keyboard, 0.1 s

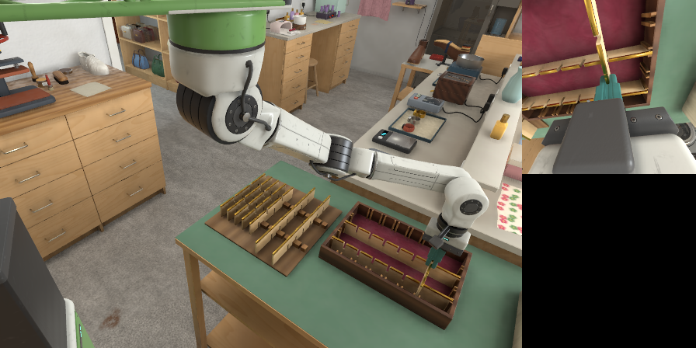R 503 704 589, -2 100 -2, 79 0 -61, 4. Base. Camera 1616, 3 59 81, 100 -4 0

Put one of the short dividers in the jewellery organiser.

> f3 x4
